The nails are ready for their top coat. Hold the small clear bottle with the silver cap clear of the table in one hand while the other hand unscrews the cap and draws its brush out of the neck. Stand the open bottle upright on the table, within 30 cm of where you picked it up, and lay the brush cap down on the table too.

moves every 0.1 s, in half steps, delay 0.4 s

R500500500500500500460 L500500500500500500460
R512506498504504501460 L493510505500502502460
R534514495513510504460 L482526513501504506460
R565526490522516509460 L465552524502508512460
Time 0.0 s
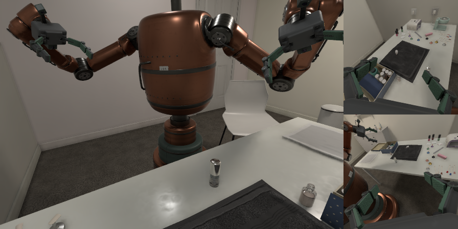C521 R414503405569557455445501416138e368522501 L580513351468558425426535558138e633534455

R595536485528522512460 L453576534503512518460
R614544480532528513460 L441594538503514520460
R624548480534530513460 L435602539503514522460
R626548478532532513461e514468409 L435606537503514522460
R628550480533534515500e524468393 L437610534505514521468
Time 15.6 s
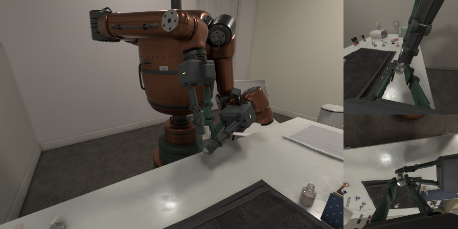C521 R525551361513595472580507560026e441478422 L528565358428533439447531579025e577568482

R500500500
hold
hold
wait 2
R500500500
hold
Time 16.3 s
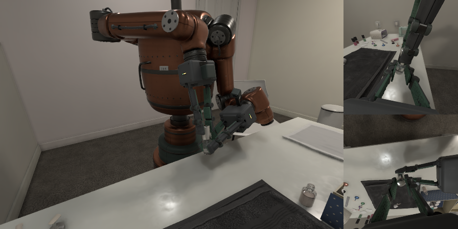C521 R525551361513595472579507561026e442478422 L528565358428533438446531579025e577568482

hold
hold
hold
R500498500500500500510
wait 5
R500496502501516496500
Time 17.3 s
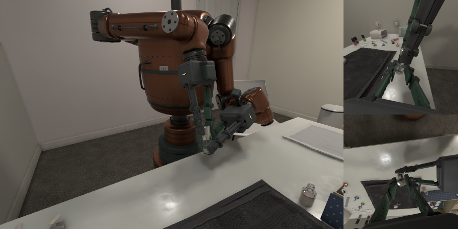C521 R525552361513595472579507561032e442478422 L529565358428533439447531579025e577568482

R498492502505556483500
R498492502511596470500
R498492502514622463500
R498498502518632461500
R498500500518634461500
R500502500518636459500
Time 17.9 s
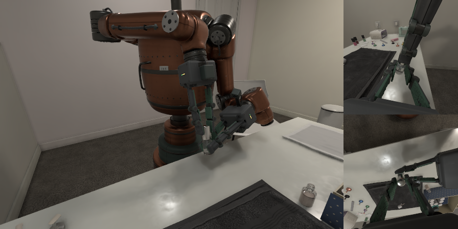C521 R525551361513595472588502547036e442478422 L529565358428533439447531579025e577568482

R500500500518636459500e498518500
R500500502518636459500
R500500502518634459500
R498500500518634459500
R500500500518634459500
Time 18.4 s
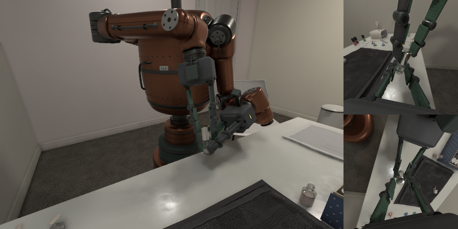C521 R525551361513595472586475455037e441479422 L528565358428533439447531579025e577568482

R500500500520636458500
R500502500520636458500
R500502500520636460500
R500500500518636461500e504520501
R500500500518636461500
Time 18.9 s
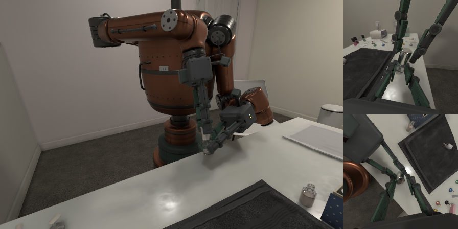C521 R525551361514595471502471404037e441483423 L528565358428533439447531579025e577568482

R500500502518634459500
R500500502518634461500
R500500502518634461500
R500500500518636461500e505528503
R500500500518636459500
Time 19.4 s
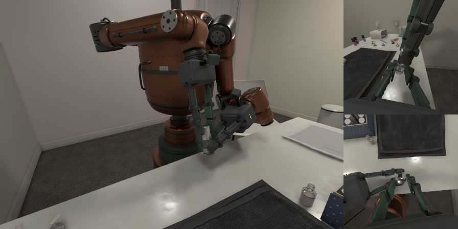C521 R525551361513595472416496446037e441486423 L528565358428533439447531579025e577568482

R498500500518636459500
R498500500518636461500
R500500500518636461500
R502500500518636461500
R500502500518628461500
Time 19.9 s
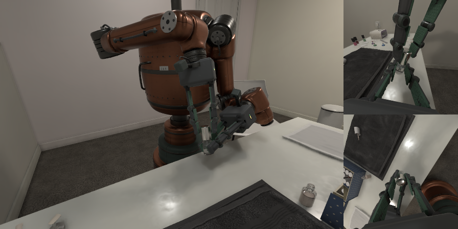C521 R525551361514595472411524539037e441492423 L528565358428533439447531579025e577568482

R500500502515614465500
R498500500512588474463
hold
R500500500503518495500
R500500502500498500500
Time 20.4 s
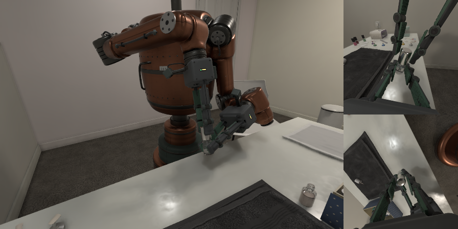C521 R525551361513595472490529595037e442497424 L528565358428533439447531579025e577568482

R500498500495474507500
R500498500491436520500
R500496500485398531500
R500496500482376537500e493476497
R498496500482368539500
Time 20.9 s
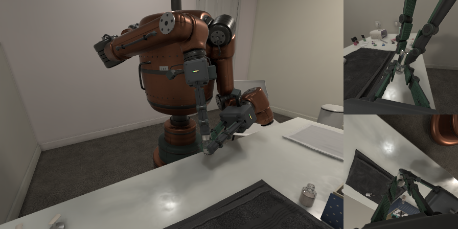C521 R525551361513595472518525595027e443499425 L528565358428533439447531579025e577568482

R498496502482364539500
R498496502482364539500
R500496502480364540500
R500494502480364540500
R498494502480364542500
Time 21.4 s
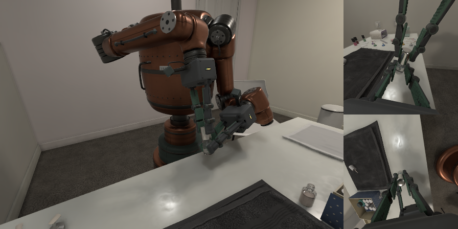C521 R525551361513595472444530577026e442495424 L528565358428533439447531579025e577568482

R498494502482364541500
R498494502482362541500e496480499
R498494502485380535500
R498494502490420524500
R498494500496460511500
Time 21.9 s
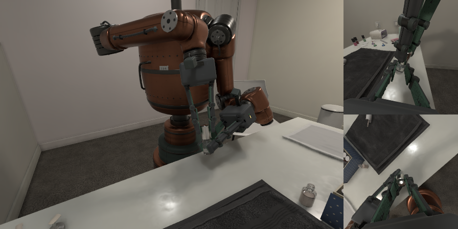C521 R525551361513595472401514500026e441489423 L528565358428533438447531579025e577568482

hold
R500500500 L500498500
hold
hold
hold
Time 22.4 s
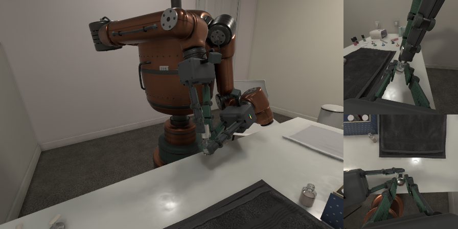C521 R525550361513595472427490432026e441486423 L529565358428533439447531579025e577568482

hold
hold
hold
hold
hold
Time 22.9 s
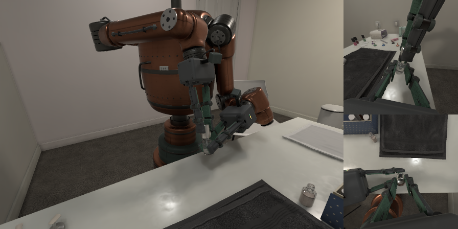C521 R525550361513595472427490432026e441486423 L529565358428533439447531579025e577568482

hold
R498494502 L500500500
R499488504 L500504500
R497480507 L500506498
R495472509 L500510498
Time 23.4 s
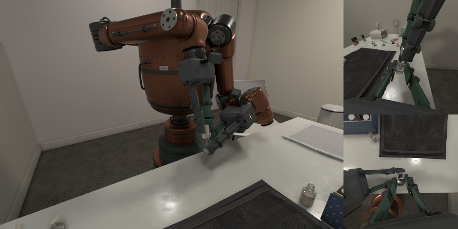C521 R525550361513595472427490432026e441486423 L529565358428533439447531579025e577568482

R494464511 L502512498
R494460513 L502514498
R494456513 L503514495
R492456513498500500500 L505518491502500500500
R479466505493502495500 L510528474509498505500
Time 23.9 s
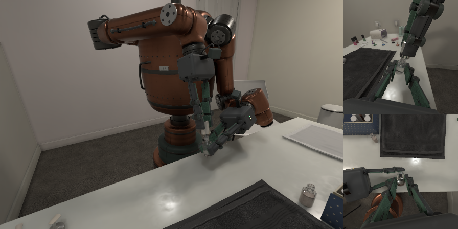C521 R525547362513595472427490432026e440484423 L529567357428533439447531579025e577568482

R461484496486502488500 L515540455518496509500
R437512484478504479500 L518556447528494514500
R421536472472504474500 L515566451537492516500
R412554467469506472500 L511566470537492516500e500512460
R413562465467506471500 L506556487532492513500
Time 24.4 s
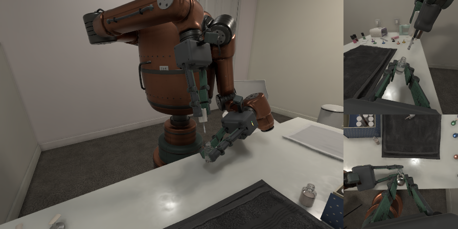C521 R522539364514594470427490433026e436480423 L530571355428534439446528579025e577568480

R417568464467506471500 L501536496520494509500
R419572464465504471500
R423576464465506471500 L500504500
R426580465465506471500
R432584468465506471500
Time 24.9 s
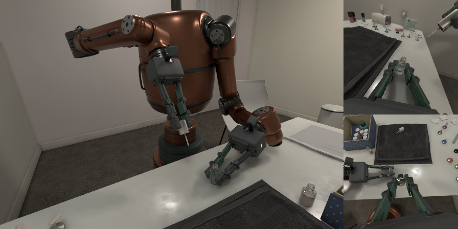C521 R506547358530582451423491438026e413491431 L533583347427539444440503580025e578571470

R436588470465506471500
R447590472465506469500
R455588475465506469500
R468580479465506469500
R477570483465506471500
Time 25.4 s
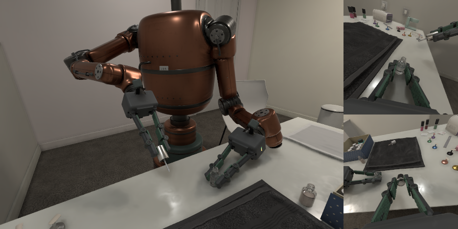C521 R491563350543560432418493443026e396513448 L533585347427539444440500580025e578571470

R488554490470506474500
R495540495475506480500
R500522498484504486500
hold
hold
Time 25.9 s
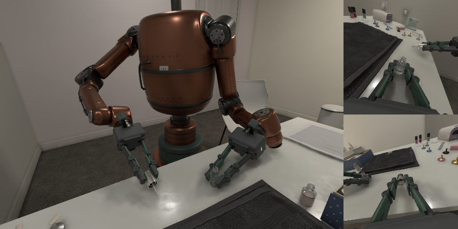C521 R483580345550531419415498447026e396533462 L533585347427539444440500580025e578571470

R500500500
hold
hold
R500502500 L500500502500500500531
R500506500
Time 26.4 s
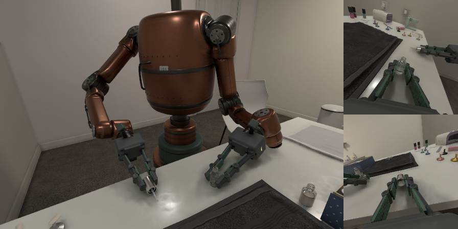C521 R483584344550519416414500449026e401541466 L533585347427539444440500580025e578571470

R500510500
R500512500
R500512500
R500500500
hold
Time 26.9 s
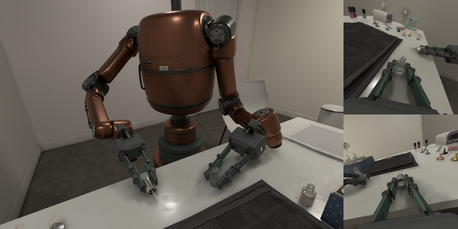C521 R483585344550520416414500449026e401541466 L533585347427539444440500580035e578571470

hold
hold
hold
hold
R500500500500500500513
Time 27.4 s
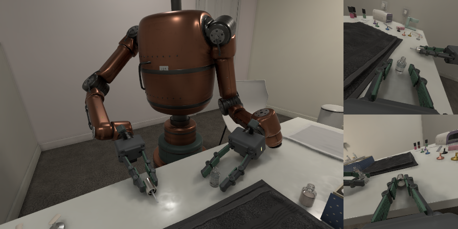C521 R483586344550519416414500449026e401542466 L533585347427539444440500580056e578571470

hold
hold
hold
R500496502500500500516
R497484507 L509492509
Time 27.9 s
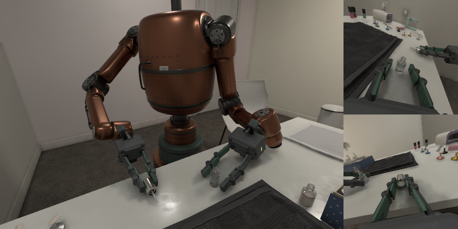C521 R483586344550519416414500449031e401541466 L533585347427539444440500580056e578571470

R490468516 L523484517
R481444531 L541466530
R473426547 L553450540
R467418560 L558434546
R464420564 L558424544e541476532
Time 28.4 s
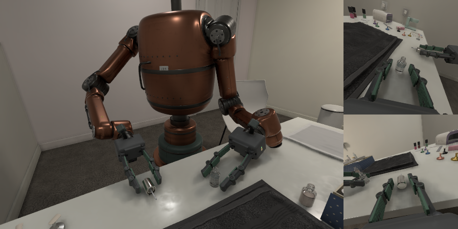C521 R483585345550519416414500449055e401541466 L533584348427539444440500580056e578571470

R467434560 L551420539
R473448547 L541422532
R483468531 L532434525
L523448519
L514466510
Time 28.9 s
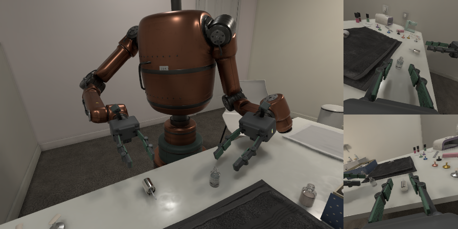C521 R477570355550520416414500449056e391541477 L544573356427539444439500580056e585567477

L507482505
hold
hold
hold
hold
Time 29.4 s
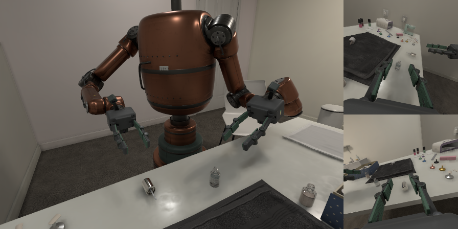C521 R474564360550520416414500449056e386540484 L550561360427539444440500580056e593563479

hold
hold
hold
hold
hold
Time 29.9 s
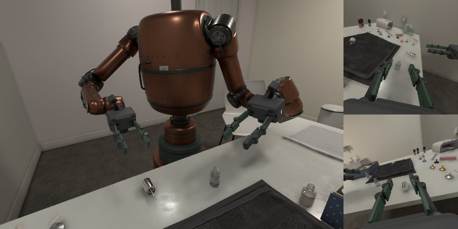C521 R474564360550519416414500449056e386540484 L550561361427539444440500580056e593563479

hold
hold
hold
hold
hold
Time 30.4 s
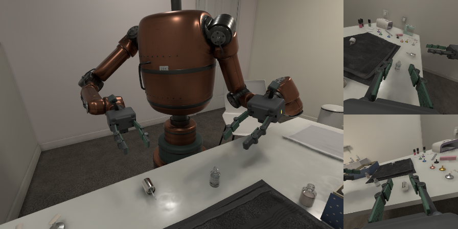C521 R474564360550519416414500449056e386540484 L550561360427539444440500580056e593563479

hold
hold
hold
hold
hold
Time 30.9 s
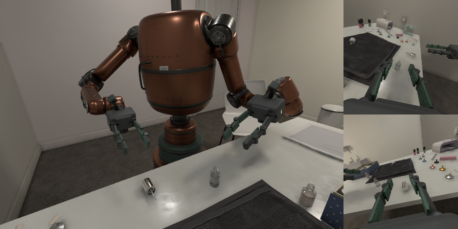C521 R474564360550519416414500449056e386540484 L550561360427539444440500580056e593563479

hold
hold
hold
hold
hold
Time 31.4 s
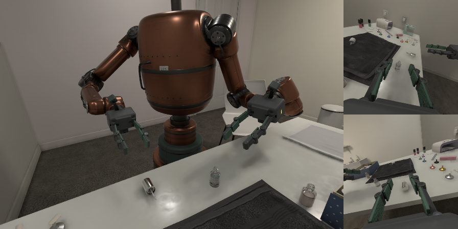C521 R474564360550519416414500449056e386540484 L550561360427539444440500580056e593563479

done
